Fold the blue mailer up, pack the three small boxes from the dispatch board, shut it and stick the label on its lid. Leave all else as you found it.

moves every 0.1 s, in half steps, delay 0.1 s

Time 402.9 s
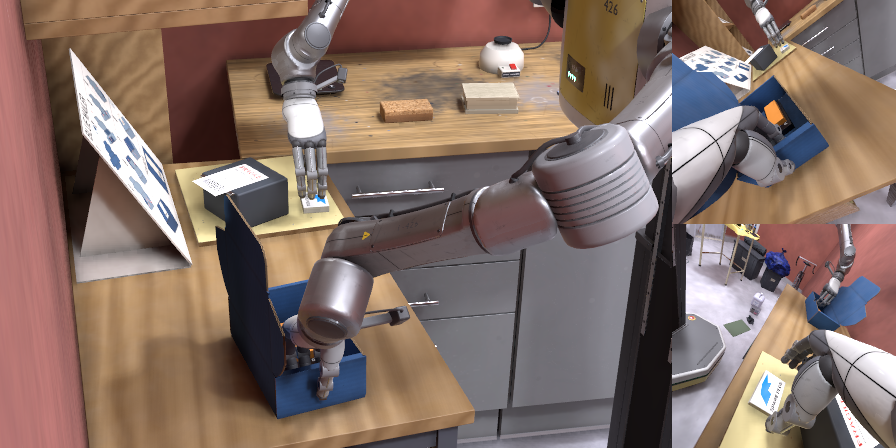C529 R483718685500600499515499401082t511502634i524600636m506601635r489601631e522609754 L489722537500600500536500407004t517458633i525439635m507438634r489438631e562621487

R502534501t501503500i500497500m500495500r500495500 Lt493471486
R502524501t501506500i500493500m500492500r500492500 Lt493471487
R503514499t502509500i500490500m500490500r500490500 Lt493471487r500505498
Rt502510500i500490500m500490500r500489500 Lt493471487
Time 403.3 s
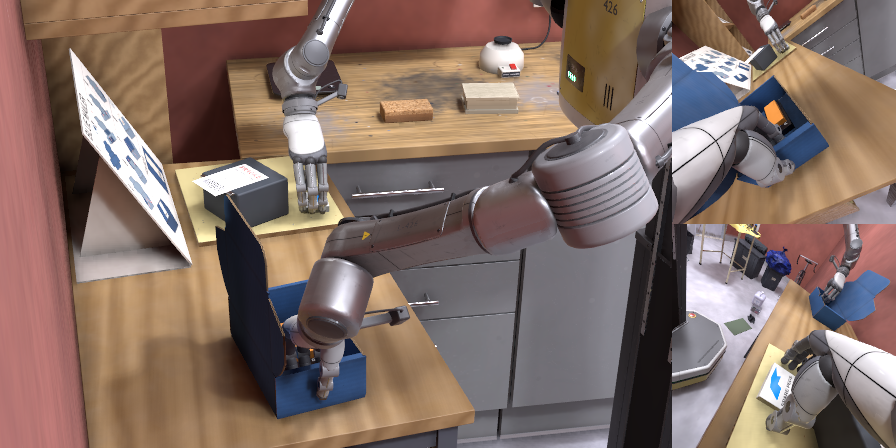C529 R483724685500600499515499401072t511506634i524595636m506594636r489595631e520613753 L489722537500600500536500407003t517458633i525439635m507438634r489438631e562621487

Rt502510500i500490500m500489500r500489500 Lt493471486
Rt502509500i500490500m500490500r500494500 Lt493471486r500504498
Rt500502500i500500499m500500499r499500500 Lt493471486
Rt501510499i500499499m500500499r500499500 Lt493471487
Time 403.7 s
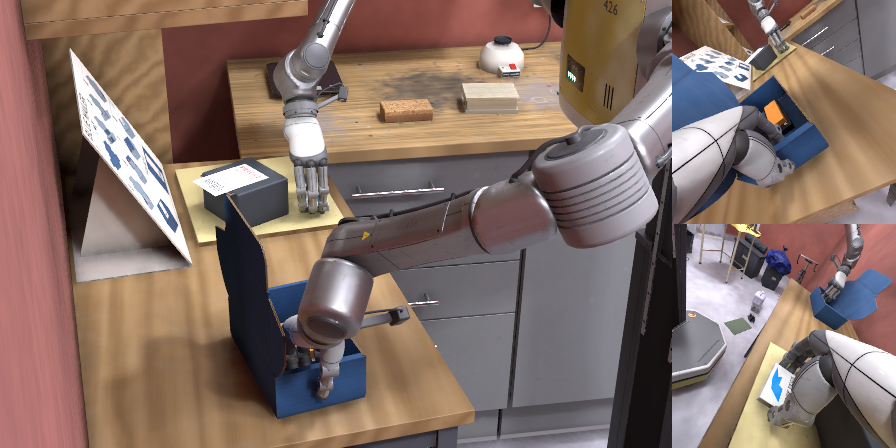C529 R483725685500600499515499401058t512511634i525586636m506585636r489585631e520613753 L489722537500600500536500407003t517458633i525439635m507438634r489439631e562621487

R503496499t501517498i500496499m500498499 Lt493471487
R503478499t501518498i500492499m500495499 Lt493471487
R501456498t501518498i499489499m500492499e505474503 Lt493471486
R500434500t501518498e512460507 Lt493471486
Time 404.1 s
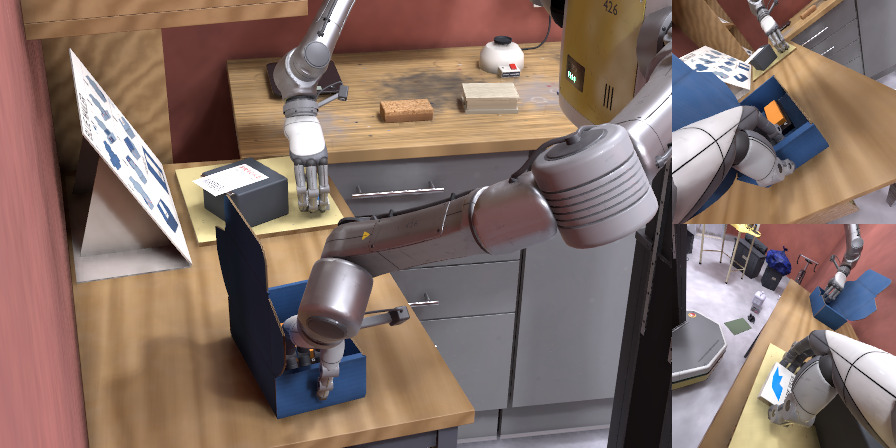C529 R483722685500600500515500401057t513514634i525587635m506587635r489587632e522610754 L489722537500600500536500407004t517458633i525439635m506438634r489439631e562621487

R501418498t501518498r500497499e519456510 Lt493471486
R502408492t501518498e520456509 Lt493471487
R499404481t501518498 Lt493471487
R493430451501498498500t501519498 Lt493471486i497517492
